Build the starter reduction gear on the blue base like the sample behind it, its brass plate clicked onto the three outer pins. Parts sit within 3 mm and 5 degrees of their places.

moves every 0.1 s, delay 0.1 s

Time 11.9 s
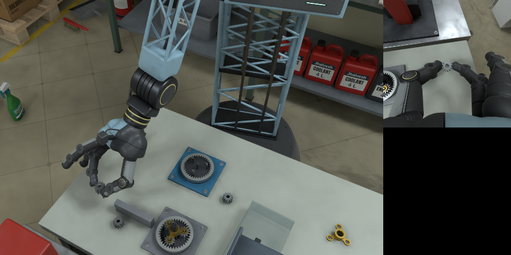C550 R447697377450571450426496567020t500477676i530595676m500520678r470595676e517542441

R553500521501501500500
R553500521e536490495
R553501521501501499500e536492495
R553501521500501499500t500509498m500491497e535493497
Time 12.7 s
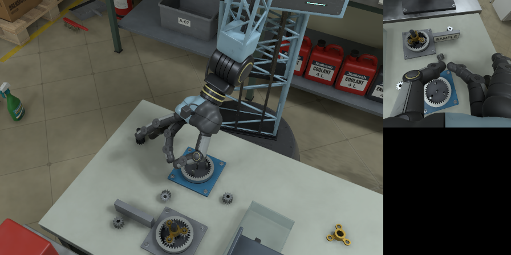C550 R490697394449571451428496569004t500484675i530618662m500511677r470618662e544534439

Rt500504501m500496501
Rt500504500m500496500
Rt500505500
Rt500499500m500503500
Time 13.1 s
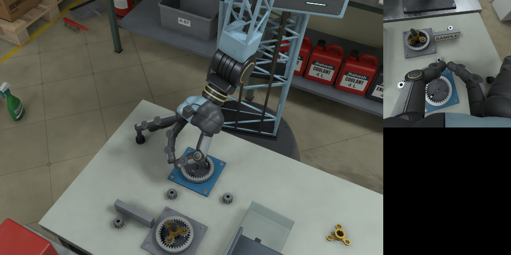C550 R490697393449571451428496569000t500487676i530625657m500509678r470624657e544534439

R500497500t500495500m500507500
R501495499t500491500m500510500
R503497493t500489500m500511500
R504504487500498500500t500488500m500512500
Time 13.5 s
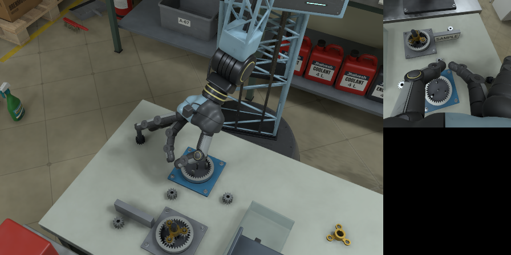C550 R490696393450571451428496569007t500484676i530625657m500514678r470624657e544533439

R504514486501493499500t500489500m500510500
R503522489502489499500
R501521494502491499500
R501515498501495499500
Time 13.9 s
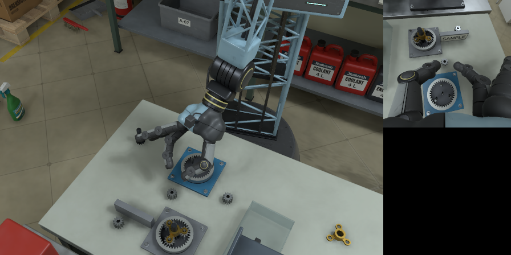C550 R491701388454573448422496563032t500471676i530625657m500527678r470624657e541537436

R501508500
R500504501
hold
hold
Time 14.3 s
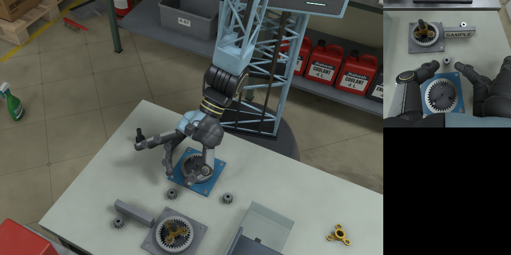C550 R492706387457573447420496559035t500470676i530625657m500528678r470624657e538541434

R500500500
R498501498
R497503496500499500500
R494507493500497500500
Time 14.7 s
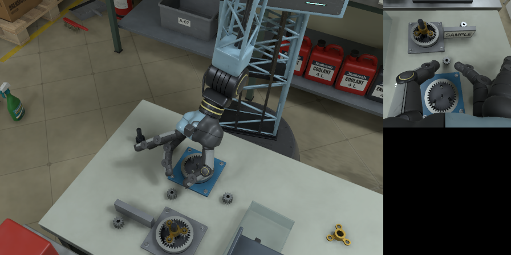C550 R491706387457573447419496559035t500470676i530625657m500528678r470624657e538541434

R491512490500496500500
R490517490500495500500
R492520491500495500500e486519491
R496519495
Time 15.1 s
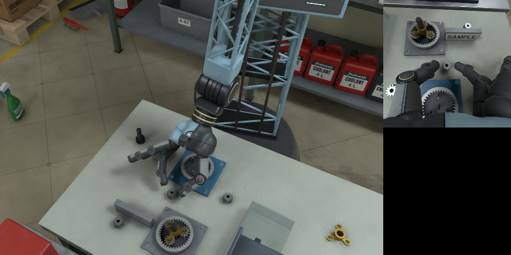C550 R488712383460573445416495554035t500470676i530625657m500528678r470624657e533546432

R499514497
R500508500
hold
R500501500
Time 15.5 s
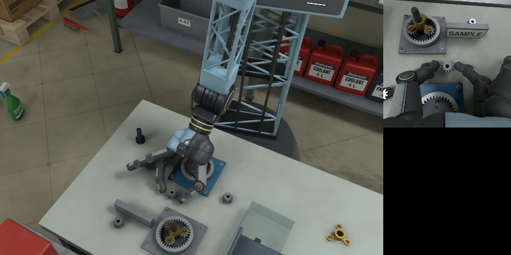C550 R487717382461573444415496553035t500470676i530625657m500528678r470624657e530552429

R500501500
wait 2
Rt500504500m500496500
Rt500505500m500494500
Rt500505500m500494500
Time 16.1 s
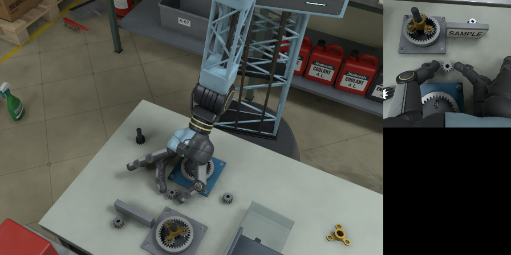C550 R487717382462573444415496553030t500472676i530625657m500525678r470624657e530552429

Rt500505500m500494500
Rt500505500m500494500
Rt500501500m500498499
Rt500506498i500498502m500490496r500498502
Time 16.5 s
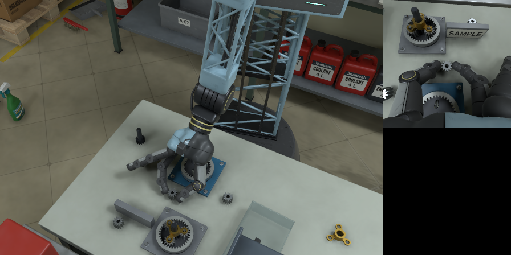C550 R487717382462573444415496553023t500475676i530625657m500521679r470624657e530552429

Rt500511496i500494505m500482493r500493506
Rt500515494i500493506m500478490
Ri500492506m500479491r500492506
Rt500515495i500492506m500478491r500492506
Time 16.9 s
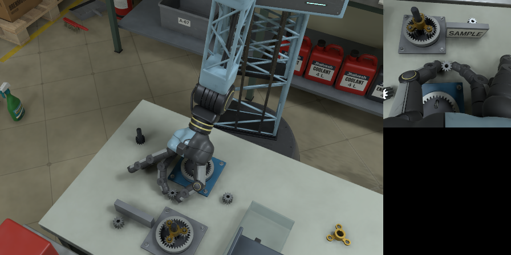C550 R487717382462573444415496553020t500476676i530619662m500519678r470618662e530552429

Ri500492506r500492506
Ri500492505r500492505
Ri500492505r500492505
Ri500492505r500492505
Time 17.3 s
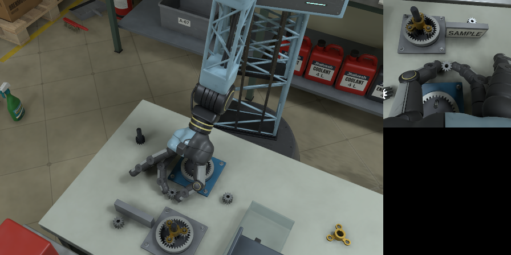C550 R487717382461573444415495553020t500476676i530609669m500519678r470612667e530552429

R500500499i500492505r500492505
R500498499
R501493499i500496502r500492505
R501486500r500492505
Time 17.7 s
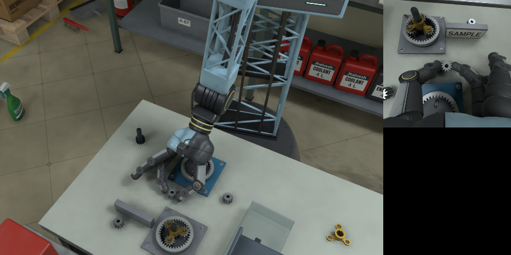C550 R487716382461574445415495553020t500476676i530600674m500519678r470608670e531552429

R501478502499498500500t500512496i500498501m500482493r500492505
R503470504499496500500t500508497i500498501m500488496r500493504
R508467509500492499500t500507498i500498501m500490497r500496502
R514468516501487499500t500508498m500488496e492467529
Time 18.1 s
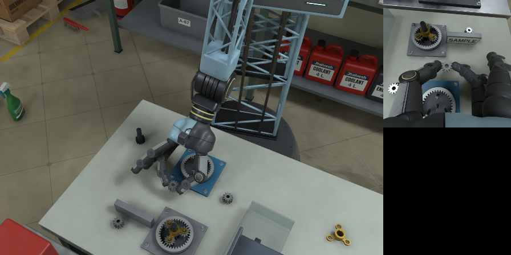C550 R488706383463573442413495549021t500476676i530598675m500520678r470598675e531544434

R519476523501485499500t500510497m500485495
R523486526500485499500t500511496m500483493r500499500
R522498523500487499500t500513495m500481492
R517508518500491499500t500514495m500479491r500498500
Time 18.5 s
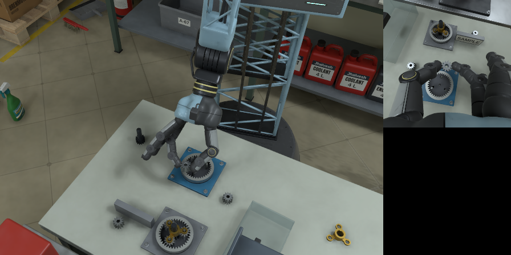C550 R497698392476574437405496530020t500476676i530597676m500520678r470596676e527532445

R511513511500495499500t500514495i500499500m500478491
R505513505
R501509502t500510497i500499500m500484494r500499501
R500505501t500506498i500497501m500490497
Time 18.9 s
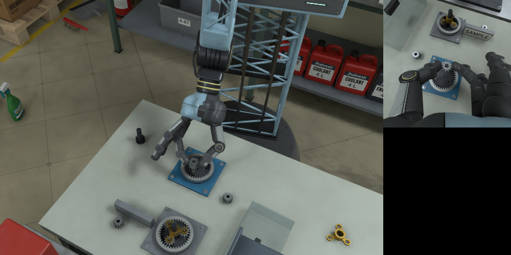C550 R501703396481574436403496524020t500476676i530596676m500520678r470595676e523536443

Ri500498501
Ri500499500
Rm500489496
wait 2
R500502500501501501500
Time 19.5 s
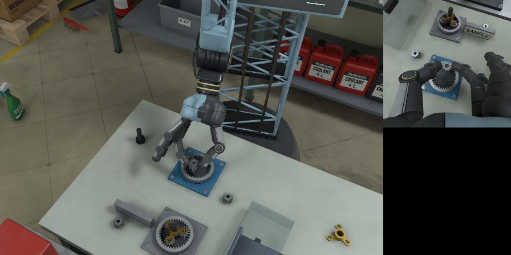C550 R501703396481574436403496524021t500476676i530594676m500520678r470594677e522537443

R500504499
R500508499501502501500
R499511500501503502500
R500513500
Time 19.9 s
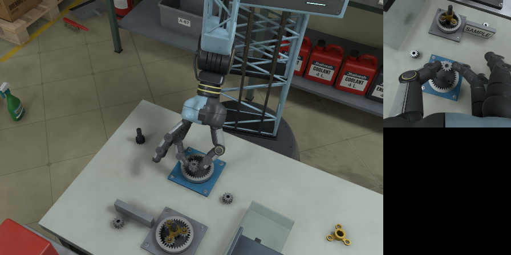C550 R501705396479575437404495526021t500476676i530594676m500520678r470594677e524538441

R501513500e502513489
R500511500e501511491
R500508501
R500505500
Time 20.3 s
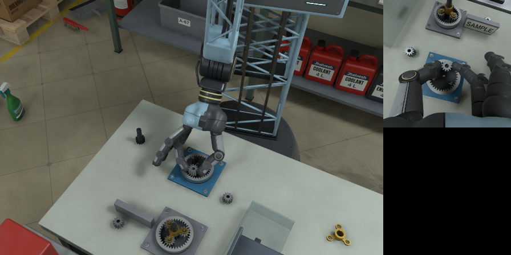C550 R501711396477575438404494527021t500476676i530594676m500520678r470594677e525543437

hold
hold
R500501500t500506498m500491497
Rt500502499m500497499
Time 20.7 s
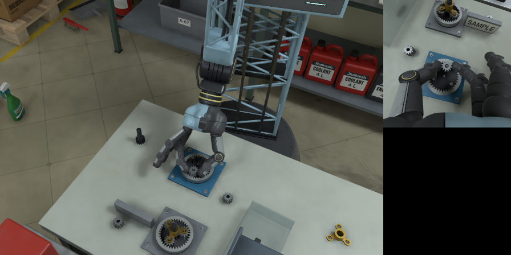C550 R501712396477575437404494527021t500476676i530594676m500520678r470594677e525545436

Rt500499500m500501500
hold
Rt500499500
Rt500498500m500501500
Rt500496500m500503500
Rt500492501i500510495m500508500r500510495
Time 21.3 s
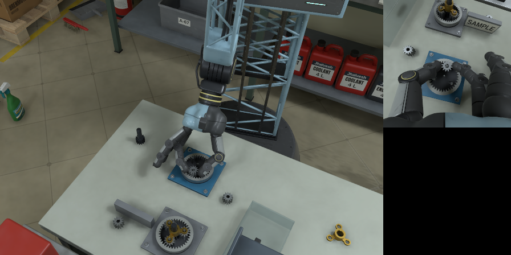C550 R501712396477575438404494527023t500475675i530594676m500522678r470594677e525545436

Rt500490501i500517491m500509500r500517491
Rt500490501i500517491m500509500r500521487
Rt500489501i500516490m500503500r500516489
Ri500514490m500499500r500514490
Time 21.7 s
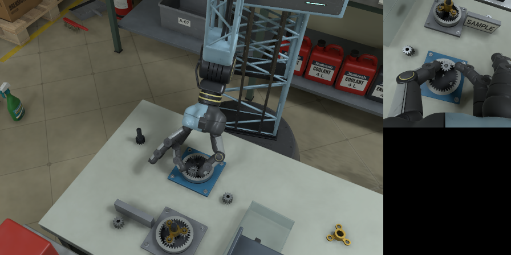C550 R501712396477575438404493528034t500472675i530609669m500530678r470609669e525545436

Rt500489502i500511491r500509493
Rt500489502m500498500r500506495
Rt500488503i500503497
hold
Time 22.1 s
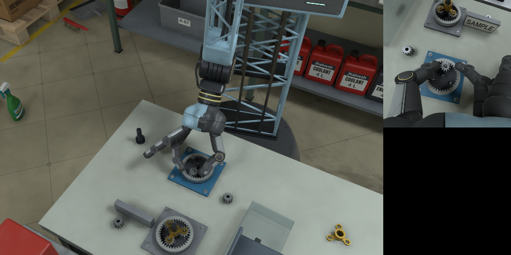C550 R500712397477575438404493528035t500471674i530623659m500529678r470623658e525545436

Rt500487503
R503500498
R503498498t500487503
R503495498t500487503
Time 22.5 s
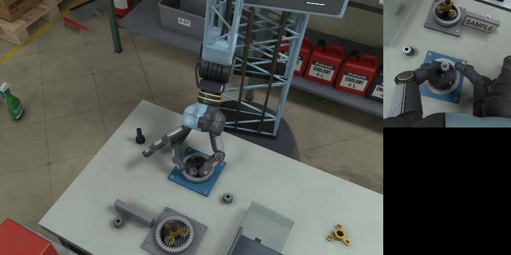C550 R500712397477575438404493528035t500470675i530624657m500528678r470624657e525545436

R503488498t500487503
R503480497500499499500t500493502
R507475495501496499500t500506499
R513475492502492499500t500510498
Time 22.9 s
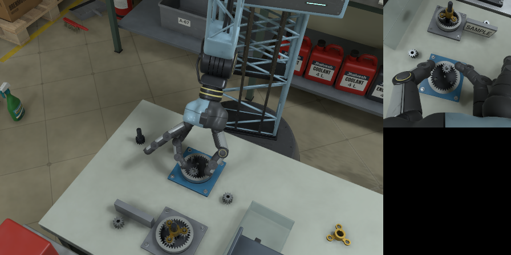C550 R502705396478575438404494526046t500459678i530624657m500528678r470624657e526540439

R518481488503487499500t500509498
R520489487504484498500
R519494487505482498500t500503500e491491513
R519497486505481498500
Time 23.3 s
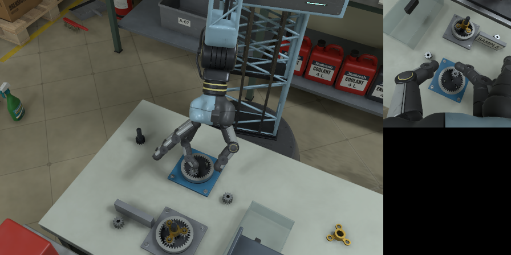C550 R510699391492578438400495507037t500468676i530624657m500528678r470624657e526531447

R521500486505481499500t500501500
R520503487505482499500
R519509487504485499500
R516513489503488499500
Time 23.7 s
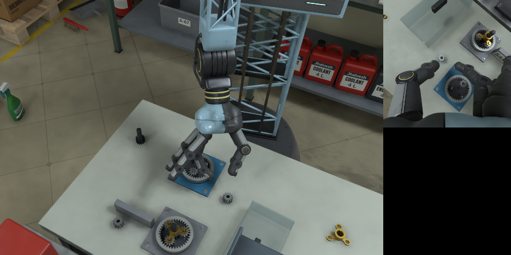C550 R519699385508583444402496480036t500469676i530624657m500528678r470624657e521529451

R511514493502493499500
R505512497
R502508499
R501504499
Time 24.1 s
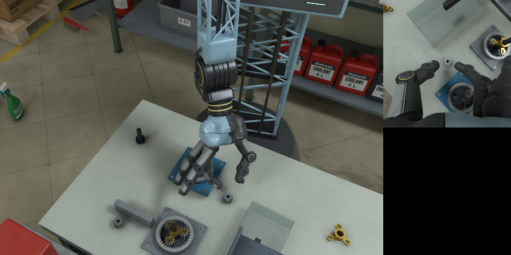C550 R523705383513584447404497472035t500469676i530624657m500528678r470624657e517534448

hold
hold
hold
R500502499
R500504498
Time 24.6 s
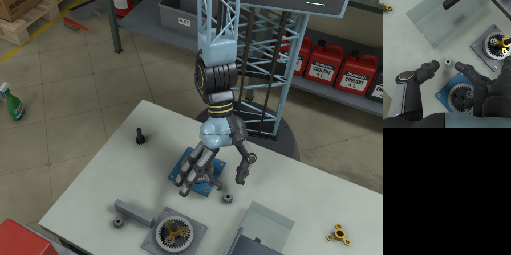C550 R523705382513584447404497472035t500469676i530624657m500528678r470624657e517536447

R500509495500499501500
R500514492
R500519492e507517483
R500521495e506518482
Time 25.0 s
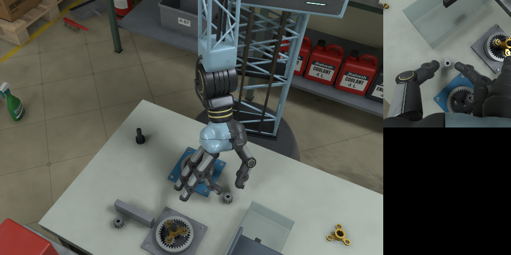C550 R523709380513584447404497471035t500469676i530624657m500528678r470624657e517539444

R501517498e503515487
R500512499e501511491
R500507500e501506495
R500503500e501503497
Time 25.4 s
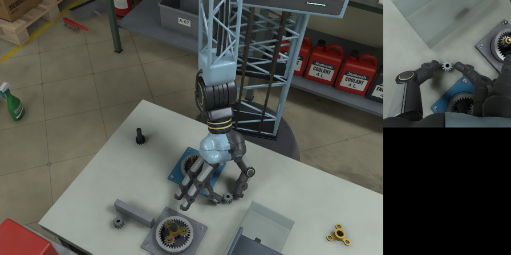C550 R523716379513584447404497471035t500469676i530624657m500528678r470624657e518545438

Re501501499
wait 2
Rt500503500m500496500
Rt500505500m500495500
Rm500495500
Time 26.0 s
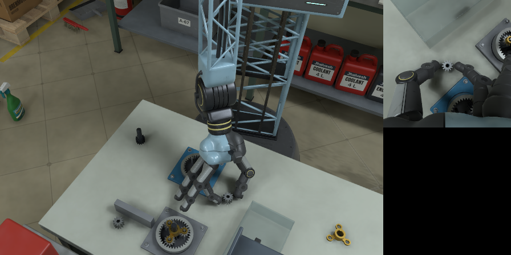C550 R523717379513584447404497471034t500470676i530624657m500527678r470624657e518546438

Rt500505500m500495500
Rt500505500m500495500
Rt500505500m500495500
Rt500502499m500495498
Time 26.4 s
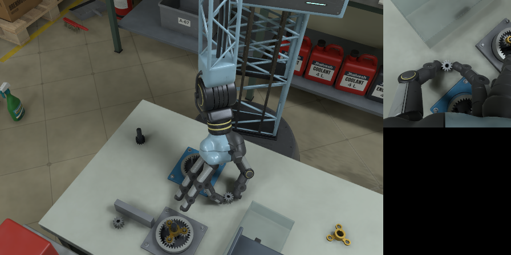C550 R523717379513584447404497471025t500474676i530624657m500522678r470624657e518546438

Rt500507497i500495504m500487495r500495504
Rt500512495i500493506m500480491r500493506
Rt500514495i500492506m500479491r500492506
Rt500514495i500492506r500492506
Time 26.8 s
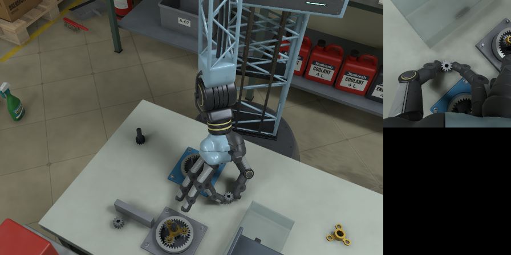C550 R523717379513584447404497471021t500476675i530621660m500520678r470621660e518546438

Ri500492506m500480492r500492506
Rt500512497i500492505m500483494r500492505
Rt500507498i500492505m500489497r500492505
Rt500505499i500492505m500491498r500492505
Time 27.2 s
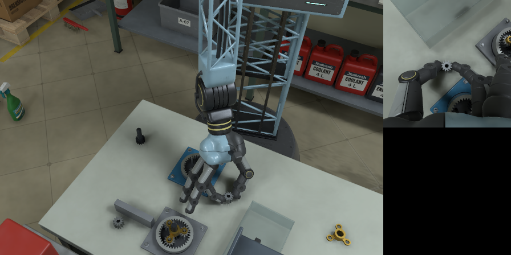C550 R523717379513584447404497471020t500476675i530611667m500520677r470611668e518546438

R500500500t500508498i500492505m500487496r500492505
R500498500t500509497i500492504m500485494r500492505
R501493500t500511496i500492504m500483493r500492505
R500486501t500512496i500494503m500481492r500493504
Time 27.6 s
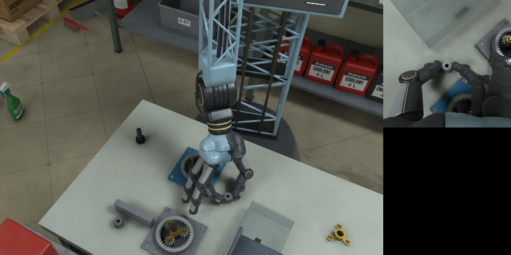C550 R523716379513584447404496471021t500476676i530600674m500520678r470603673e519545438

R498478503t500511496i500496502m500483493
R494470506t500506498i500497501m500490496
R488468514t500508498m500488496r500499500
R480471524500500500500t500509497m500485495
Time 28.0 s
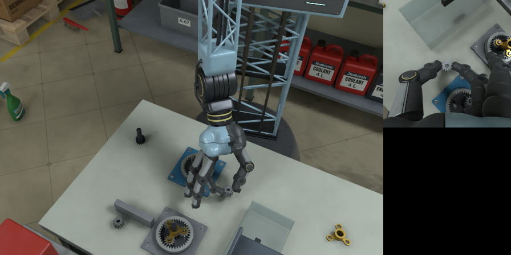C550 R522708380513584447404496471021t500476675i530595676m500520678r470598675e517538444

R473478531t500511496i500501500m500483493r500499500
R468486536500501500500t500512495m500481492r500498501e480485530
R468493537t500514495m500479491
R472499534500500500500t500513495
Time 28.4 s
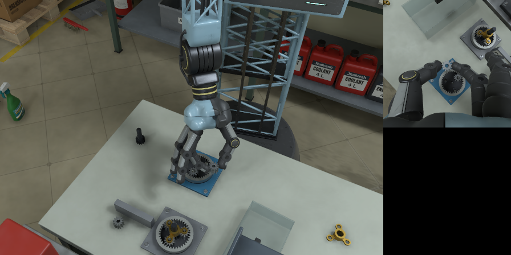C550 R510698395512584447404496472020t500477675i530595676m500520678r470596676e508528461

R476506528
R483512520
R490514512
R495512506t500508497i500499500m500485494r500499500
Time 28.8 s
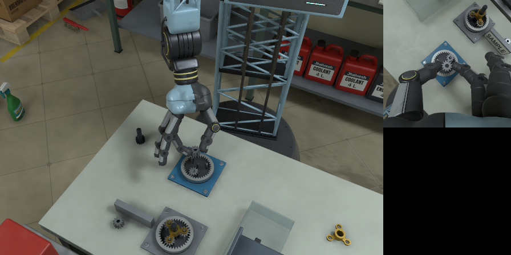C550 R501700405512584447404496472020t500477675i530595676m500520678r470595676e502529464

R498509502t500505499m500491497
hold
R500502500
Rt500506498
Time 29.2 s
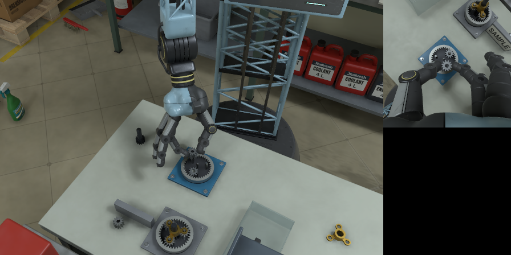C550 R500704406512584447404496472021t500476676i530594676m500520678r470594677e499532462

hold
hold
R501501501
R501503501
R501507501
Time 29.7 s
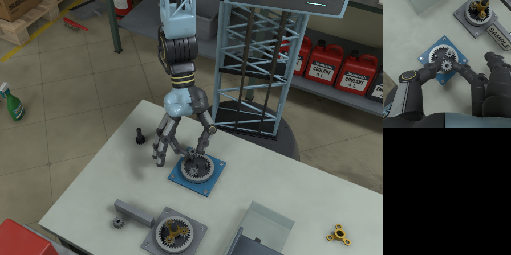C550 R500704406512584447404496472021t500476676i530594676m500520678r470594677e499533462

R500510501
R500511500
R500511500
R500510500
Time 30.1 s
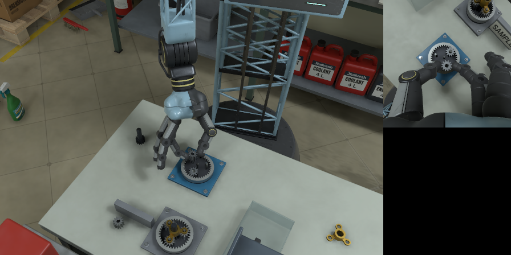C550 R500708407512584447404496472021t500476676i530594676m500520678r470594677e498536459

R500507500
R500503500
R500501500
hold
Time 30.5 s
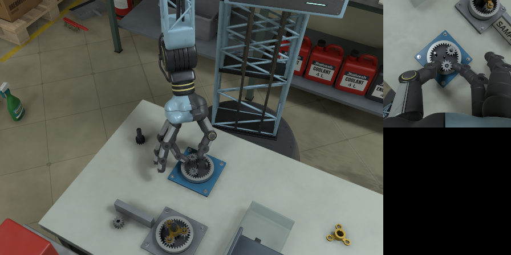C550 R500712407512584447404496472021t500476676i530594676m500520678r470594677e498539457

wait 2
Rt500503499m500495499
R500500500t500499500m500499500
Rm500501500
Rt500499500
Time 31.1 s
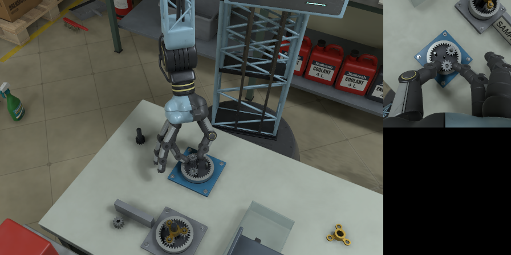C550 R500712407512584447404496472023t500475676i530594676m500521678r470594677e498539457

Rt500499500m500501500
Rt500499500
Rt500495500i500510495m500506500r500510495
Rt500496500i500520489r500519490
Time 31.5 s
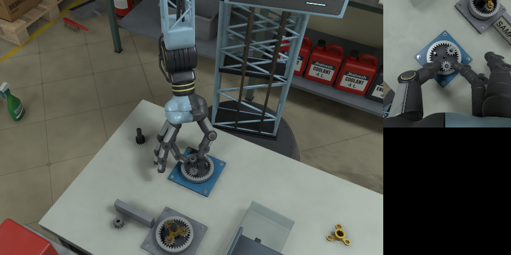C550 R500712406512584447404496472025t500474676i530594676m500522678r470594677e498539457

Ri500520489r500520488
Ri500515490m500504500r500517488
Rt500498500i500512491m500504500r500513490
Ri500509493r500509493
